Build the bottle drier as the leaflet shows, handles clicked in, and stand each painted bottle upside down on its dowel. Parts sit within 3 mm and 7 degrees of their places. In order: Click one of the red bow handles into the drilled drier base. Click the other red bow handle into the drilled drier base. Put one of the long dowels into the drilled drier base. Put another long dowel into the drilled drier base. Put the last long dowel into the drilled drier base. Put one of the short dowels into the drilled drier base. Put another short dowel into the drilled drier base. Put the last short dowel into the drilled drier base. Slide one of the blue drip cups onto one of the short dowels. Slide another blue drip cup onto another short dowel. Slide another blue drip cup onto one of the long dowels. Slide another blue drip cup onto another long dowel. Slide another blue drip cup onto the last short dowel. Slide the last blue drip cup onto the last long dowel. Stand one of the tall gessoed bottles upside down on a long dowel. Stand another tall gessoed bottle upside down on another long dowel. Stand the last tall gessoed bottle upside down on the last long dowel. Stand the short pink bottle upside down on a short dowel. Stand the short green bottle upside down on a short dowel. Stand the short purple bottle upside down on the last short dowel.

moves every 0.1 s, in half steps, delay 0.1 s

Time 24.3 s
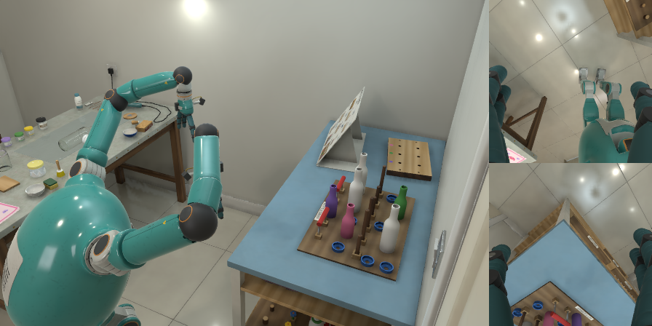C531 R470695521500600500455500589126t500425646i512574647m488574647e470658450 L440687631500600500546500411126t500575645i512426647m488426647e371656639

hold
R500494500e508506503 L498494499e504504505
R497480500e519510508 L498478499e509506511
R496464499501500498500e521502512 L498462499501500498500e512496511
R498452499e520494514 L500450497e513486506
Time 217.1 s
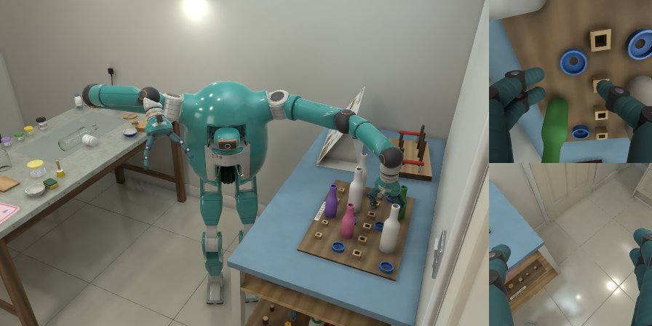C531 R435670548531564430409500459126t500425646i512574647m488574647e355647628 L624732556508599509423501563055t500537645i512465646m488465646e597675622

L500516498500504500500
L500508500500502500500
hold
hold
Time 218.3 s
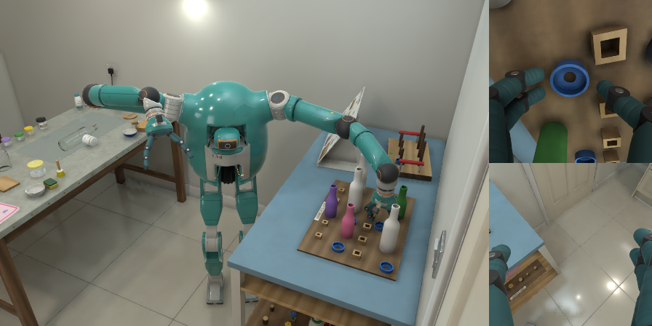C531 R435670548531564430409500459126t500425646i512574647m488574647e355647628 L625749559508599509425500566055t500537645i512465646m488465646e600682625

hold
L500500500
Lt500496500i500504500m500504500
Lt500495500i500505500
Lm500505500
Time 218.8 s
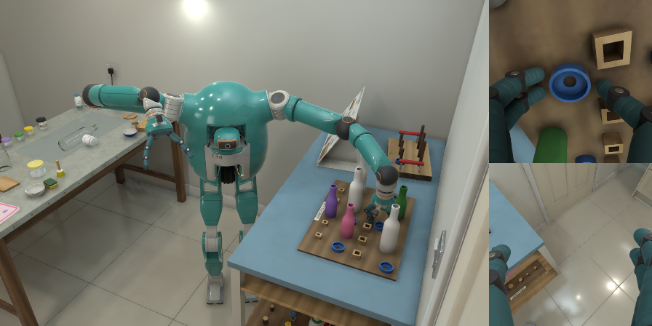C531 R435670548531564430409500459126t500425646i512574647m488574647e355647628 L625750559508599509425500566054t500536645i512465646m488465646e599683625

Lt500495500i500505500m500504500
Lt500495500i500505500m500504500
Li500505500m500504500
Lt500495500i500505500m500504500
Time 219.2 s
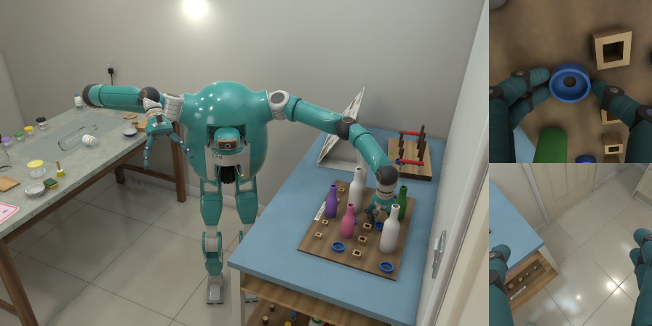C531 R435670548531564430409500459126t500425646i512574647m488574647e355647628 L625750559508599509425500566043t500530645i512471647m488471646e599683625

Lt500495500i500505500m500504500
Lt500501500i500499500m500504500
Lt500498499i500502499m500502500
Lt500494498i500505499m500503499
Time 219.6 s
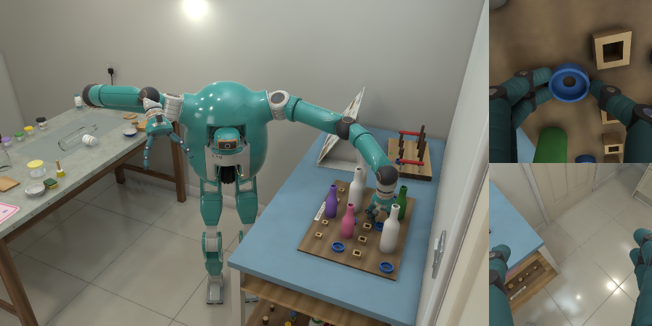C531 R435670548531564430409500459126t500425646i512574647m488574647e355647628 L625750559508599509425500566038t500528646i512473647m488473647e599683625

Lt500492498m500503499
Li500505499m500504499
hold
hold
L500476500
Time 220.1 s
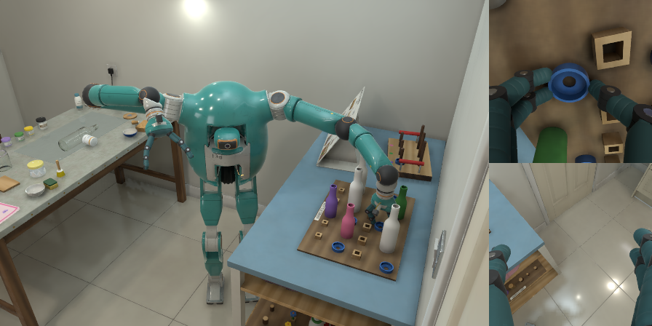C531 R435670548531564430409500459126t500425646i512574647m488574647e355647628 L625750559508599509425500566037t500527645i512473647m488474646e599683625

L500450500
L500424500500494498500
L500410500500484498500
L504404504498464496500
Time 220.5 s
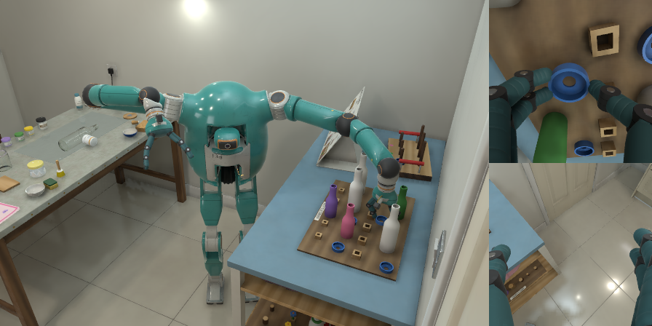C531 R435670548531564430409500459126t500425646i512574647m488574647e355647628 L625740559508599509424500565037t500527645i512473647m488474646e600679625

L507410512496444494500
L511422521496436494500
L514434529494434494500
L516446535494432492500
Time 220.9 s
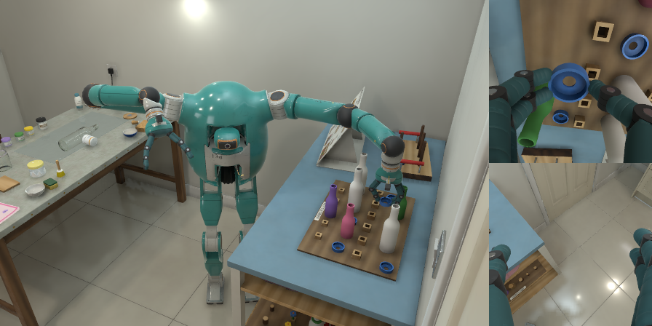C531 R435670548531564430409500459126t500425646i512574647m488574647e355647628 L626721562508599510406505533037t500527645i512473647m488474646e601670627

L518454539496434492500
L519462543494434494500
L521468545494434494500
L523476551494432492500
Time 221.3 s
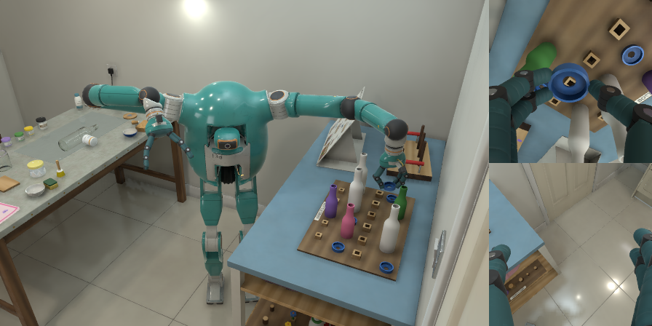C531 R435670548531564430409500459126t500425646i512574647m488574647e355647628 L630710570509599509402511482037t500527645i512473647m488474646e606665635

L523480553494432492500
L527484556494434494500
L529488556494434494500
L529490558494434492500
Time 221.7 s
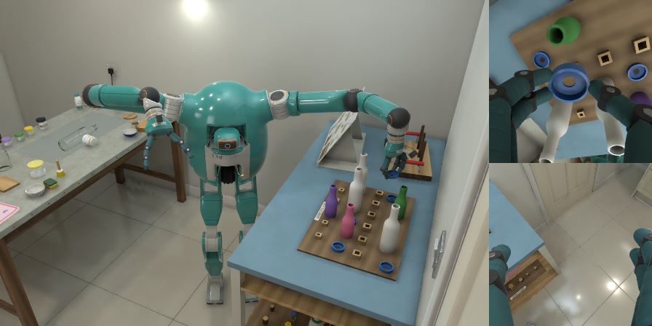C531 R435670548531564430409500459126t500425646i512574647m488574647e355647628 L635705582510599510424514436037t500527645i512473647m488474646e610662646

L526492562494434492500
L528494564492434492500
L528498562492434492500
L530500564492434492500
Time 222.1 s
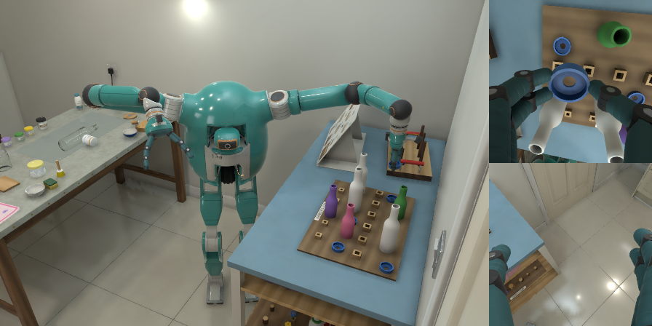C531 R435670548531564430409500459126t500425646i512574647m488574647e355647628 L642703595512599510466514407037t500527645i512473647m488474646e613659659

L530500564492434492500
L530500566492434494500
L530500566492434494500
L532502568492434492500
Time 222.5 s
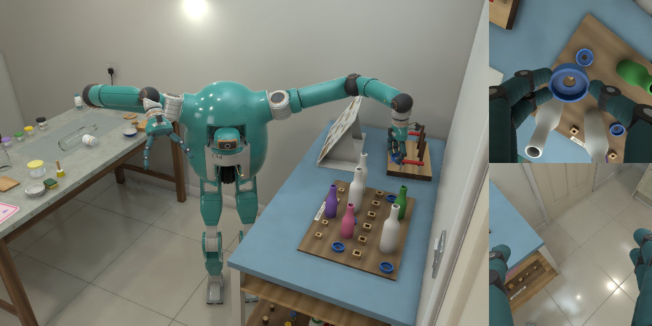C531 R435670548531564430409500459126t500425646i512574647m488574647e355647628 L648703609513599510516508402037t500527645i512473647m488474646e614655672

L532502568492434492500
L530502566490434491500e491486554
L530502566493434490500e491490548
L530502566492434492500e489490545
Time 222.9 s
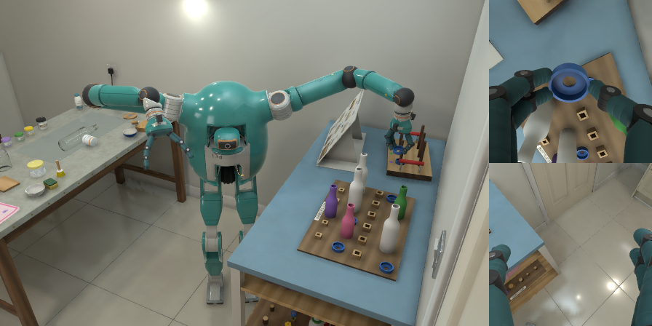C531 R435670548531564430409500459126t500425646i512574647m488574647e355647628 L655704624514598511562500422037t500527645i512473647m488474646e612651684

L530502568490434491500
L530500566490434491500
L530500566490434491500
L530500564491434489500
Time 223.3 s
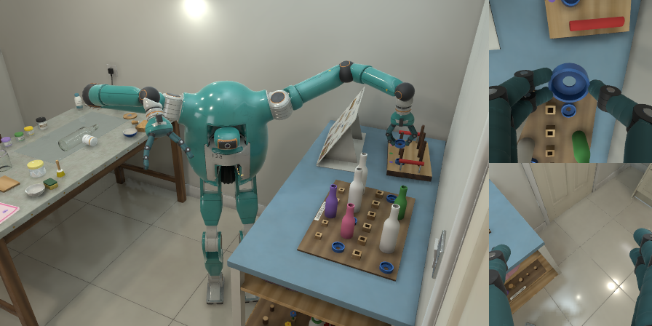C531 R435670548531564430409500459126t500425646i512574647m488574647e355647628 L661704639515598511592490462037t500527645i512473647m488474646e609648693

L528500564491436489500
L528502562490436491500e488494527
L528502562490434491500e490498525
L528502560490434491500
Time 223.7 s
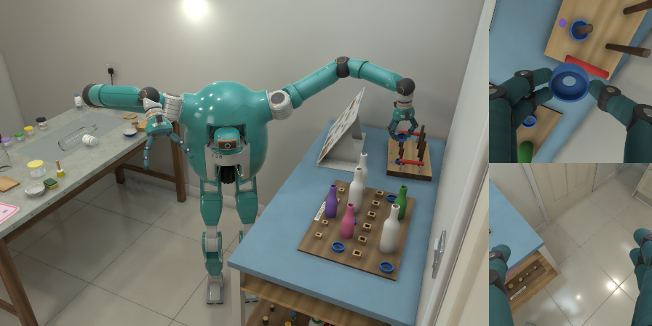C531 R435670548531564430409500459126t500425646i512574647m488574647e355647628 L667704652517598511598483506037t500527645i512473647m488474646e606645700

L526500560489434489500
L525502558489436489500
L525502556489436489500
L525504554489436491500e495500512
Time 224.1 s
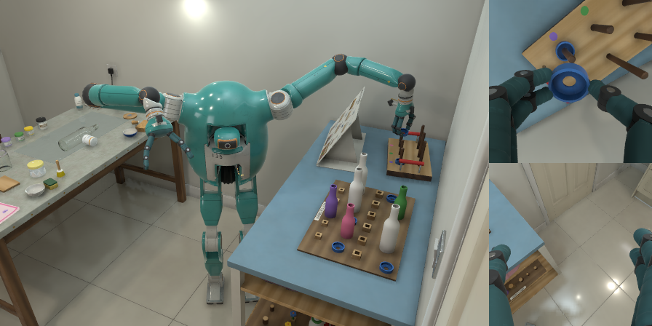C531 R435670548531564430409500459126t500425646i512574647m488574647e356647628 L674705666518598511578479559037t500527645i512473647m488474646e604644704

L525504552489434491500e495504510
L523504547489434489500e496500506
L519504545489436489500e496498506
L517506543489436491500e498500506
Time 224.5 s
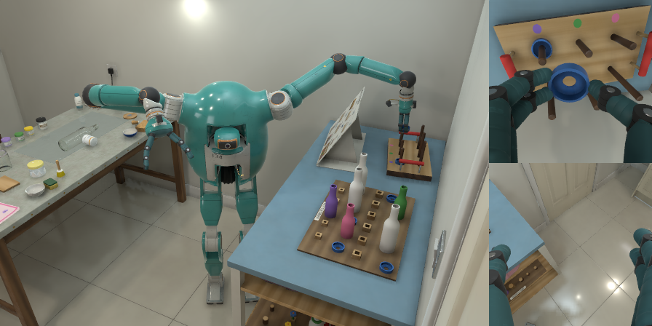C531 R435670548531564430409500459126t500425646i512574647m488574647e355647628 L678706676519598512544481588037t500527645i512473647m488474646e603644706

L518508539489436491500
L516510533489436489500
L512512529489436489500
L509512521489442491500
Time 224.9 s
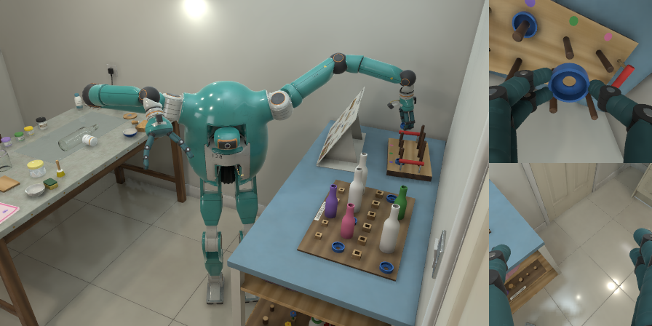C531 R435670548531564430409500459126t500425646i512574647m488574647e355647628 L683708686520597513489489599037t500527645i512473647m488474646e603643707

L505512512490452493500
L504510506492466496500e502504502
L502508502494476496500e502504504
L500504502498486498500
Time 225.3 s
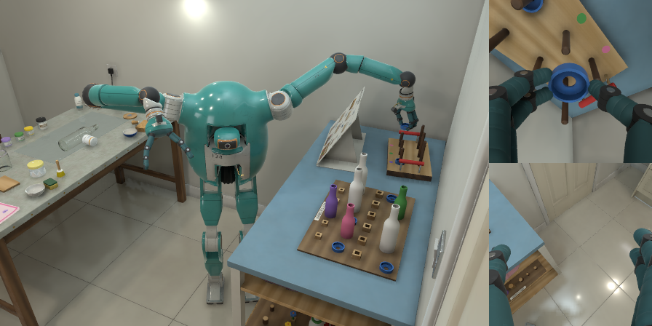C531 R435670548531564430409500459126t500425646i512574647m488574647e355647628 L684711689520597513454498589037t500527645i512473647m488474646e603643706

L500502502500494500500
hold
hold
hold
